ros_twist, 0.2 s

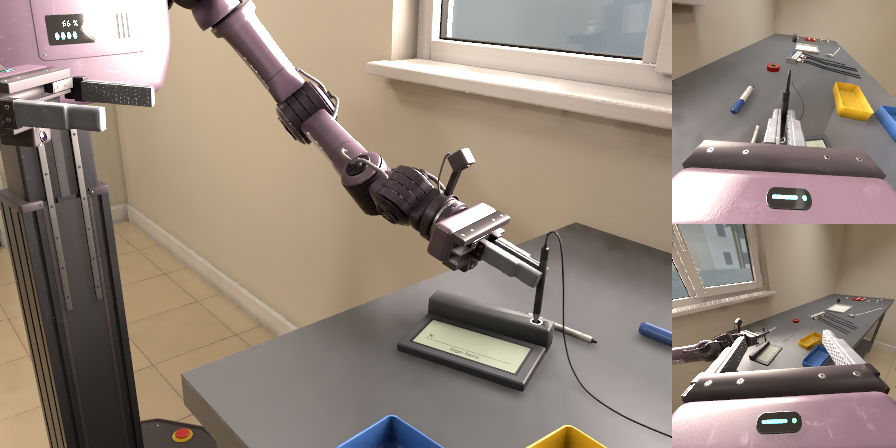R 472 -146 321, 77 63 -7, 63 -77 2, 110. L 725 234 97, 97 1 -25, 2 -100 0, 8. Camera 1043 -434 439, -65 66 -37, 72 70 0

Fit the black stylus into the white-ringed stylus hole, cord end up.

right_twist: {linear: {x: 0.000, y: 0.000, z: 0.000}, angular: {x: 0.00, y: 0.00, z: 0.00}}
right_gripper: {position: 0.110}
left_twist: {linear: {x: 0.002, y: -0.002, z: -0.022}, angular: {x: 0.00, y: 0.00, z: 0.00}}
left_gripper: {position: 0.000}
